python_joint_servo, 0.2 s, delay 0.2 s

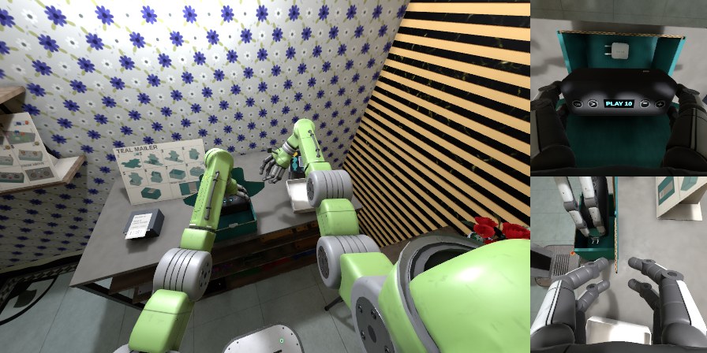R joints 14 46 45 5 83 -129 38, 658 -187 1011, -2 60 -80, 100 2 -1, 28, tips 19 -22 146, 18 22 147, -18 22 146, -18 -22 147. L joints -22 18 58 36 44 -131 -20, 600 -1 965, 14 0 -99, -2 100 0, 126, tips 18 81 142, 18 -82 141, -18 -81 142, -18 82 141. Torso joints 720. Base. Camera 115 -24 1570, 68 -20 -70, -28 -96 0
right.servo_j([0.236, 0.795, 0.782, 0.079, 1.452, -2.258, 0.660])
right.gripper.move(0.028)
right.move_thumb(0.019, -0.022, 0.146)
right.move_index(0.018, 0.022, 0.147)
right.move_middle(-0.018, 0.022, 0.146)
right.move_ring(-0.018, -0.022, 0.147)
left.servo_j([-0.392, 0.306, 1.010, 0.627, 0.769, -2.281, -0.347])
left.gripper.move(0.126)
left.move_thumb(0.018, 0.081, 0.142)
left.move_index(0.018, -0.082, 0.141)
left.move_middle(-0.018, -0.081, 0.142)
left.move_ring(-0.018, 0.082, 0.141)
torso.move(0.720)
base.move(0.000, 0.000, 0.000)

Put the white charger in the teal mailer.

right.servo_j([0.235, 0.795, 0.781, 0.079, 1.452, -2.257, 0.661])
right.move_index(0.018, 0.022, 0.146)
right.move_middle(-0.018, 0.022, 0.147)
right.move_ring(-0.018, -0.021, 0.146)
left.servo_j([-0.387, 0.310, 0.965, 0.639, 0.738, -2.231, -0.382])
left.move_thumb(0.018, 0.063, 0.148)
left.move_index(0.018, -0.053, 0.150)
left.move_middle(-0.018, -0.055, 0.150)
left.move_ring(-0.018, 0.056, 0.150)
